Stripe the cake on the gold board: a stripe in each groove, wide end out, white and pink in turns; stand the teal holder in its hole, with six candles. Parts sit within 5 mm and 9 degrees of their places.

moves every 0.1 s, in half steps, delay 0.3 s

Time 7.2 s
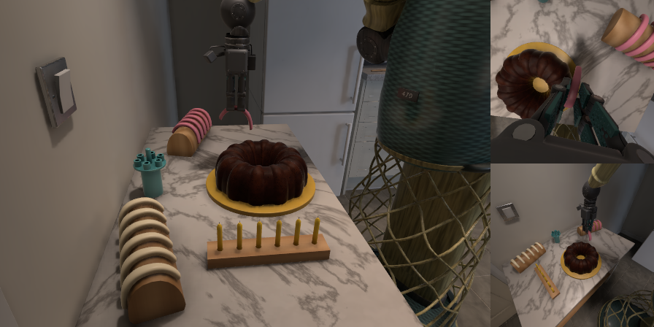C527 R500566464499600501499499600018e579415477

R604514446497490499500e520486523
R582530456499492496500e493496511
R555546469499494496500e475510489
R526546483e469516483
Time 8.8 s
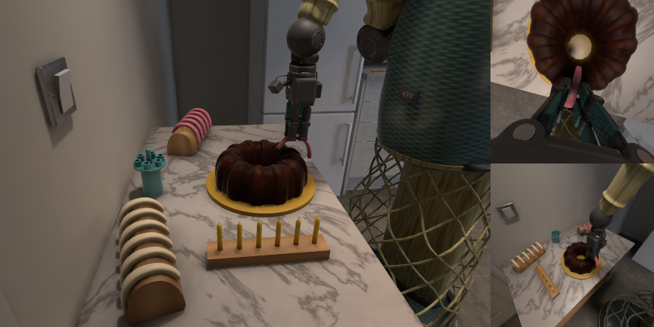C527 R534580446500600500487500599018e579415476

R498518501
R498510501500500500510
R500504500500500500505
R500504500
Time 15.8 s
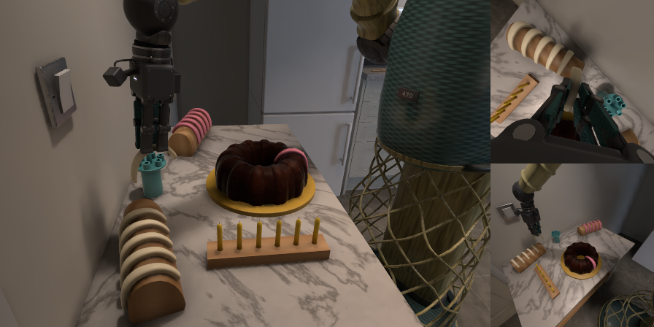C527 R461561396491599493433499574017e541437471

R592496547501426497500
R591500550501426497500
R591502550501426497500
R590504548502428499500
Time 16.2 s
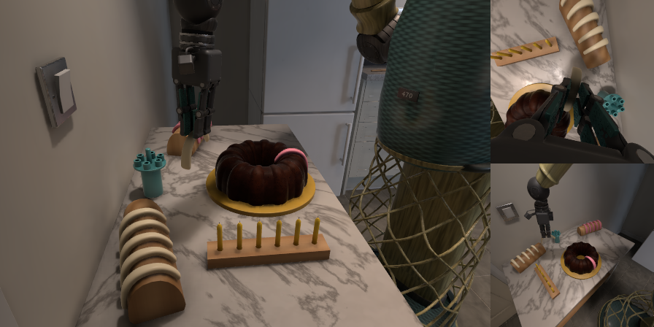C527 R481559406496599490404499527017e541427490

R590506548502428499500
R590508548501426497500
R589514550503426497500
R589520550503428497500
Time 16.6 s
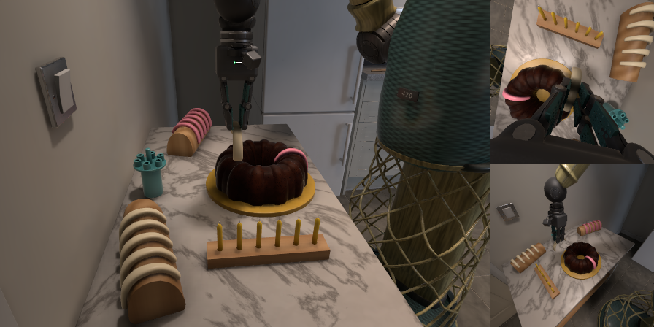C527 R501559417502599490404499472017e539423507

R590532548502428499500
R585546545502432499500
R561564532501450497500e463528498
R531576517501472497500e461532473
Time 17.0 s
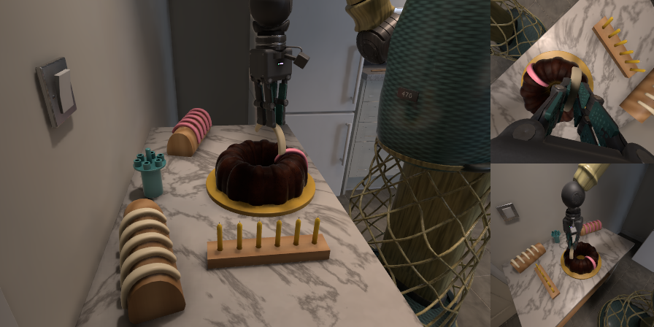C527 R521562428507599493433500426017e535424519

R513564506
R504540501
R502516499498500501500
hold
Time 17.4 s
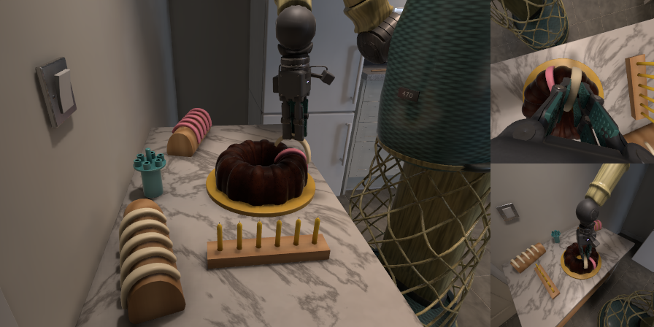C527 R532577434510599496460501408017e529429515

hold
hold
hold
hold
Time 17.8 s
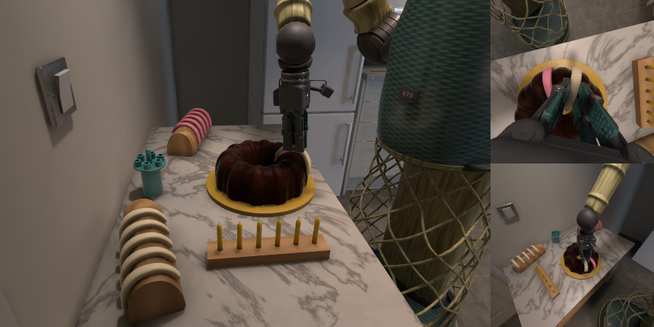C527 R532580434509599496460500408017e528430514

hold
R502498499
R502498499
hold
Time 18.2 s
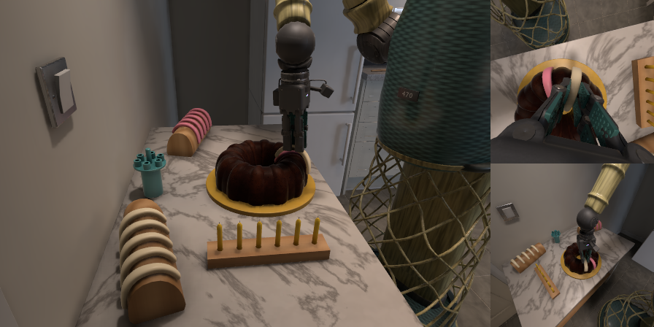C527 R532580434509599496460500408017e528430513

hold
R501512502
R503524503
R501526504
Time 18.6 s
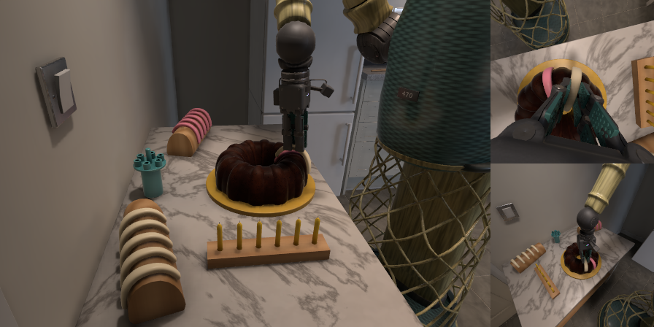C527 R532580434509599496460500408017e528430514

R497522503
R497518503
R498512501
R500506500
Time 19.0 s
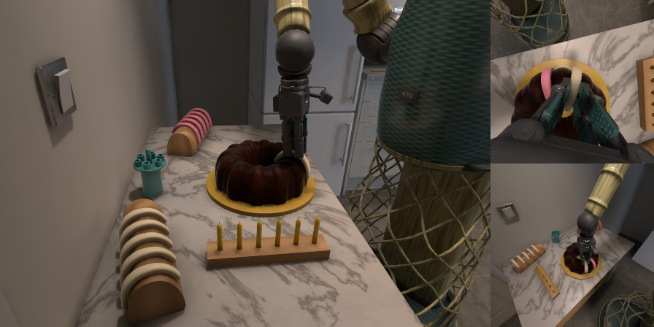C527 R532585435509599496460500408017e527432510

R500504500500500500510
R500502500500500500505
R500500500
hold
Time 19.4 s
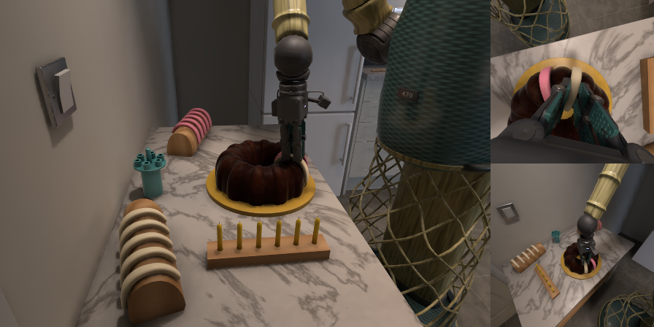C527 R532587435509599496460500408017e526433509

hold
hold
R500498500
R502486499
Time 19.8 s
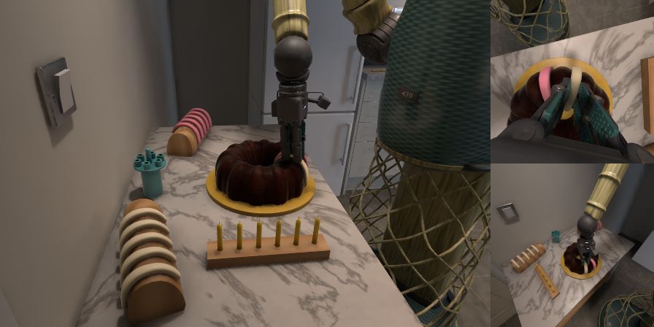C527 R532587435509599496460500408018e526433509

R501470502500502500504
R489450512500514500500
R472438522501530502500
R452446539501550502500
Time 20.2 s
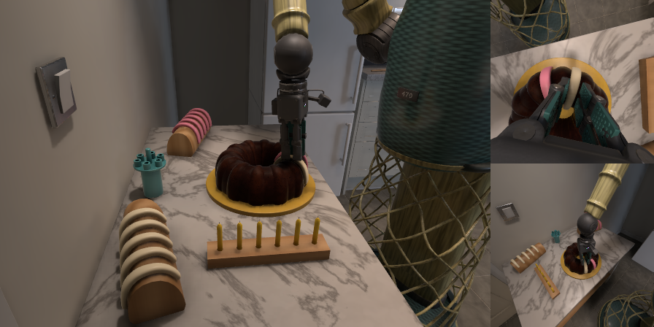C527 R532584435509599496460500408022e527431511

R437464551503566501500
R428478556503572501500
R428486556503574501500
R429490558503574503500
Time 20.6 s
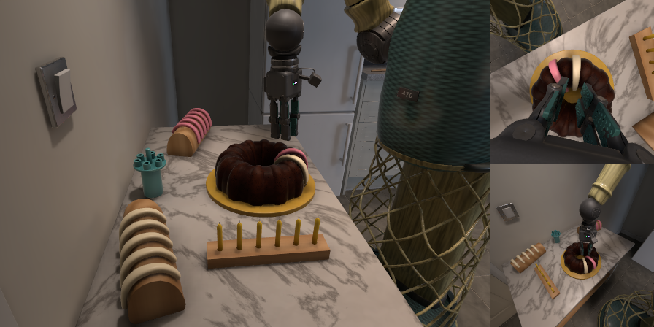C527 R522573443507600493430500428026e535424523

R429492558503574503500
R428494556503574503500
R429496558503574501500
R431498557503572501500
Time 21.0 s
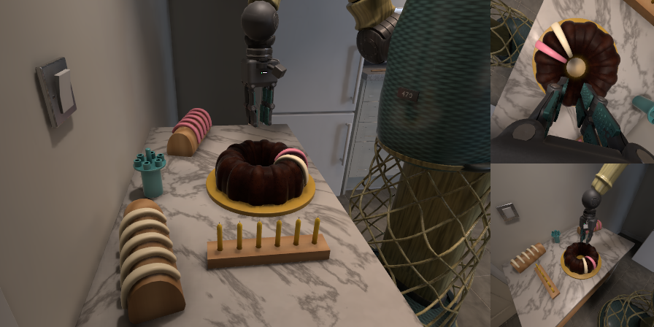C527 R506570456502600493403500477026e542419526

R429500558504574501500
R428500556504574501500
R430502555504572501500
R431504557502572499500
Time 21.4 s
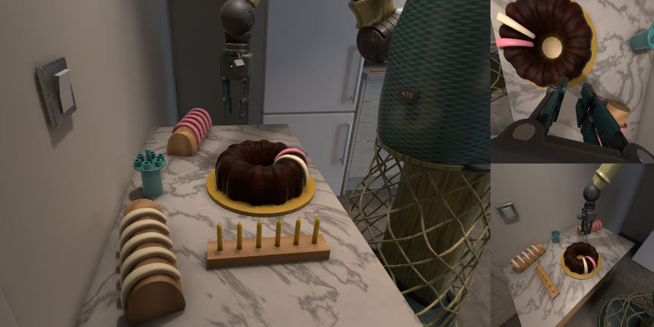C527 R493570467499600494403501526026e545417524

R431506557502574499500
R429508558502574499500
R430512555502572499500
R430516555502572499500
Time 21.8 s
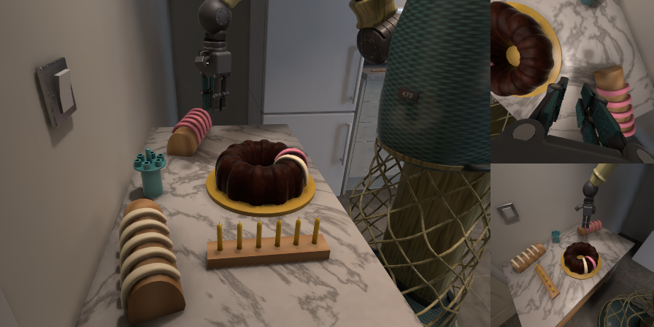C527 R475571482498600497438501578026e543418517

R432524555501572497500
R438536548501564497500
R450546540502552499500
R470542525501532502500
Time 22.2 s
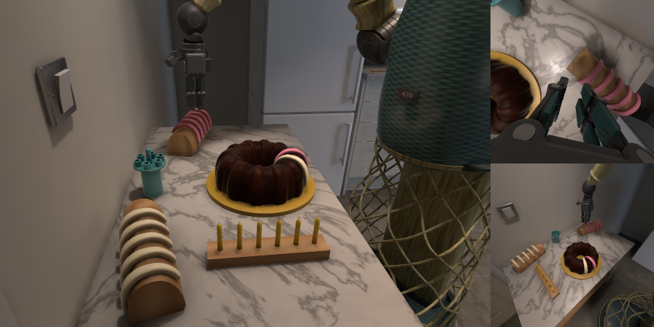C527 R459575494499600499489501599026e536424511

R491532510501512502500
R500516500
R501504497
R501500497500500500500
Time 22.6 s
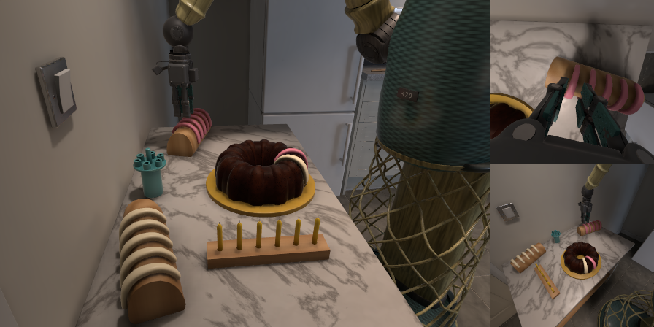C527 R452584500500600500516500599026e528431507

hold
R502502499
R504512499
R504524499
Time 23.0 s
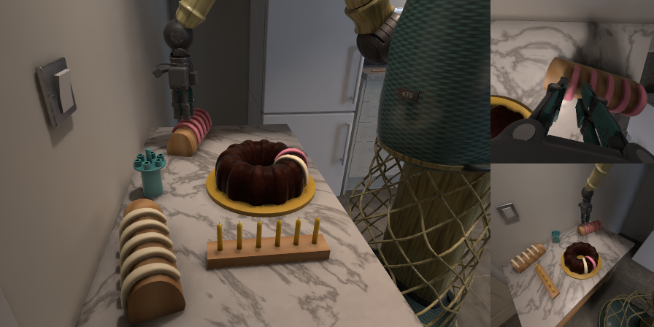C527 R452584500500600500516500599026e528432507

R502528499
R502524499
R502516499
R502508499500500500488
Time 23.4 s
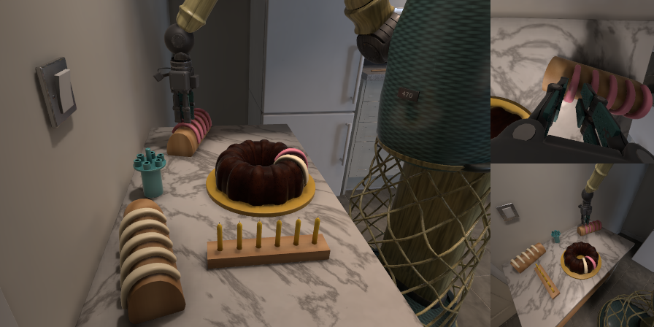C527 R452589500500600500516500599026e525434507

hold
hold
hold
hold
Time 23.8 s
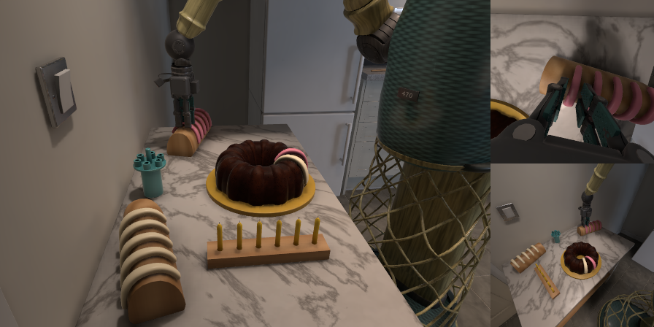C527 R453591500500600500516500599017e524436506

R502486499
R502468499
R502440499
R504416494500502500500
R527408474500508500500
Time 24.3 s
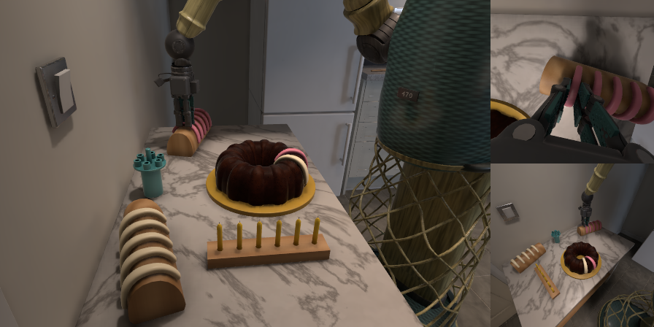C527 R453589500500600500516500599017e526434507

R551416451500514500500
R569438430502520499500
R580460418502524499500
R583478415500526500500
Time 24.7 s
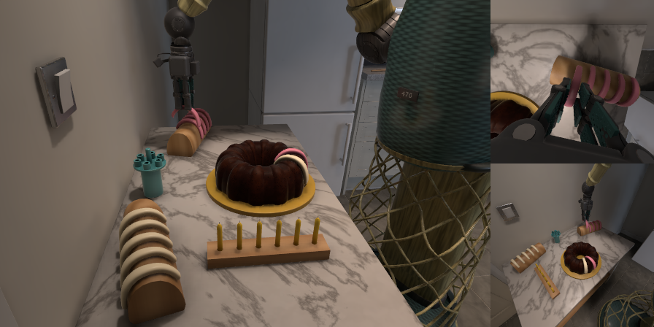C527 R456572496500600499520501598017e540423503

R585486414499526498500
R587492414499526498500
R588496411497526499500
R588500411497526499500
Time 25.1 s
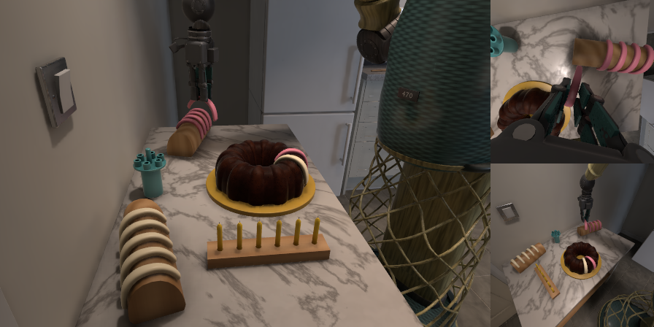C527 R474564478499600501537500593017e559417487

R586500412499526498500e563492468
R587502414499526498500e541486503
R585502414497526499500e528482520
R586504412497526499500e518484521
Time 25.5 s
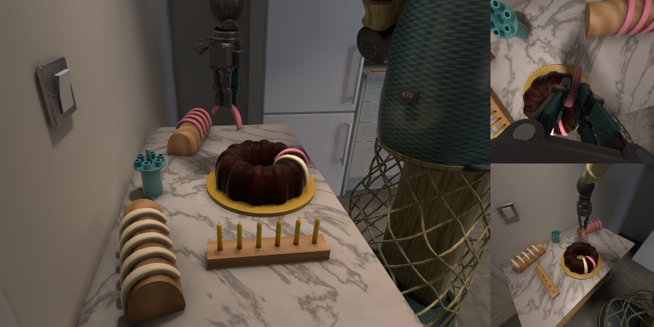C527 R493563459499600501555500584017e576416475

R586504410497526499500e510488518
R586516410497526499500e499496509
R578530419498524501500e481504500
R552556447497516499500e458518487
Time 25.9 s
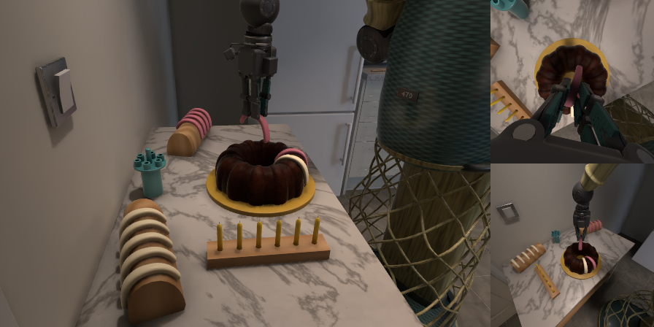C527 R512563440500600501570500571017e582414477

R521574474e446530472
R503566491e455530473
R501540497e475518481
R504516501e489508491
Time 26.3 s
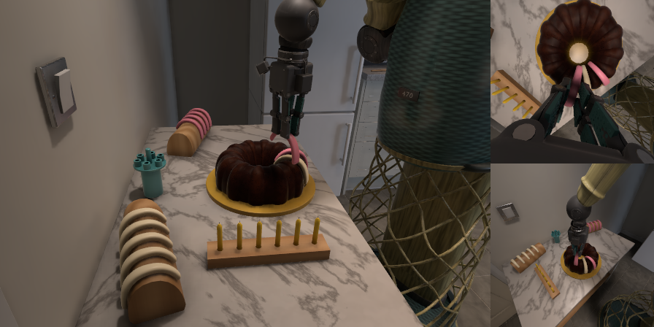C527 R526572426500600501580500560017e576417472

R503504501e497502497
Re500502500
hold
hold
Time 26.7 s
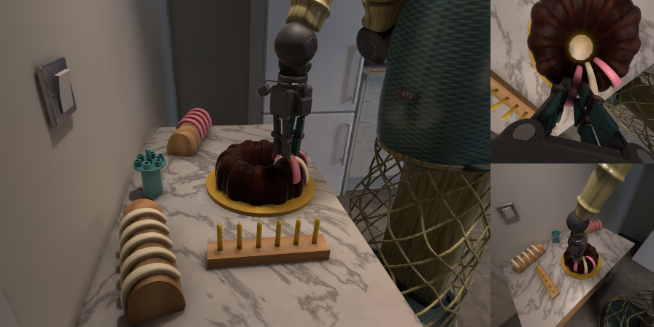C527 R526580425500600500580500560017e573420470

hold
R500510500
R498522501
R497526503
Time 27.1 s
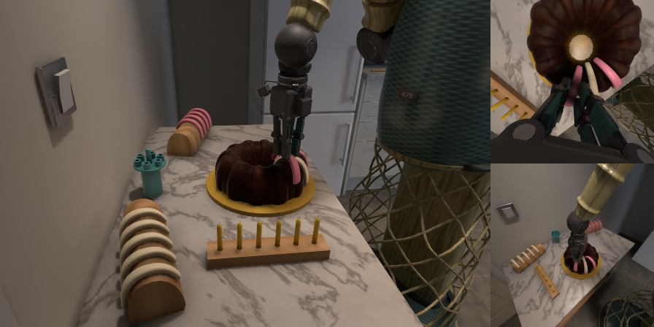C527 R526580425500600500580500560017e573420470

R495524504
R497518503
R499512503
hold
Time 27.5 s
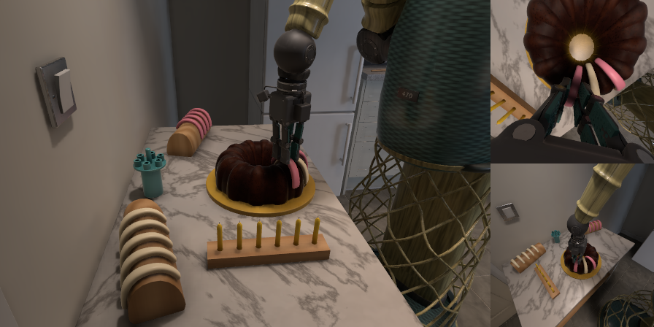C527 R525584426500600500580500560017e569423467

R500502500500500500510
R500500500500500500505
hold
hold
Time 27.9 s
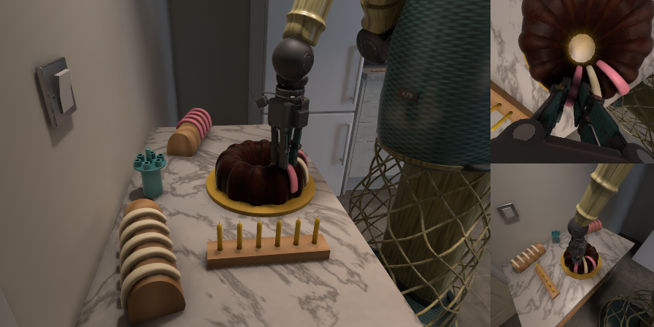C527 R525587426500600500580500560018e568424466

hold
R500488500
R499474498
R489456493501494502500
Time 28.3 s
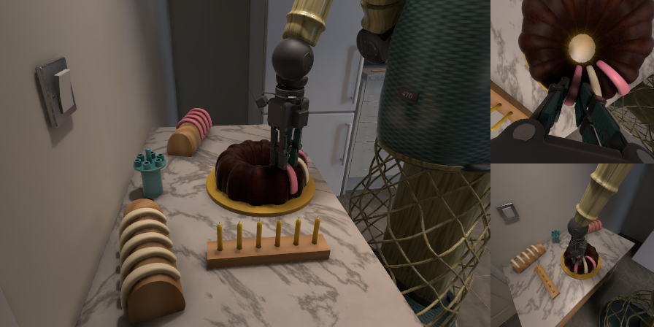C527 R525587426500600500580500560023e568424466

R473444482503486501503e507482527
R443452462503472501500e477498518
R415472446503460501500e450518502
R403490438503454501500e434534493
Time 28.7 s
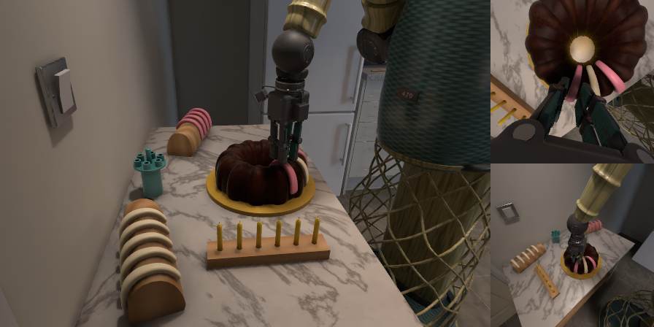C527 R523580425499600500578500563023e571420471

R402498436503452503500e427540491
R405498437502452506500
R405498437501452504500
R403500438501450504500
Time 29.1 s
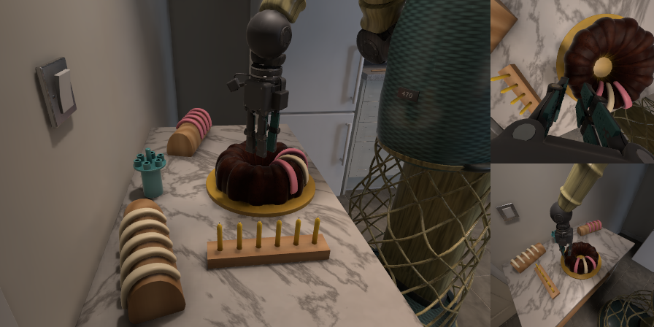C527 R505574413498600502556499583026e558426470

R402504436500450506500
R404504435500452506500
R406506434499452504500e427568495
R406512434497452505500e425574498
